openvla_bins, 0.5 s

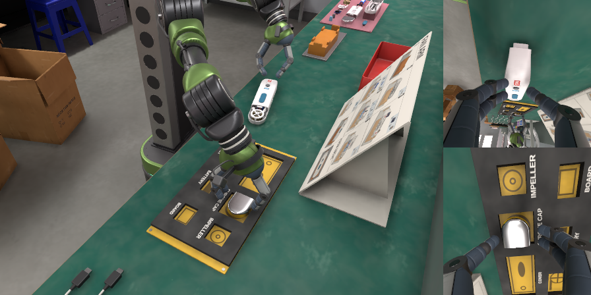R 39 108 735, 0 75 66, -86 -33 38, 63, tips 0 -38 145, 12 42 146, -12 42 147. L 157 -238 1072, -18 97 15, 95 21 -24, 29, tips 0 24 146, 12 -22 147, -12 -22 146. Base. Camera 603, 0 -75 -66

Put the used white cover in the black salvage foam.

144 65 167 132 122 120 134 128 128 128 128 125 128 128 124 128 128 128 128 128 128 128 162 128 141 128 128 115 128 128 115 128 128 128 128
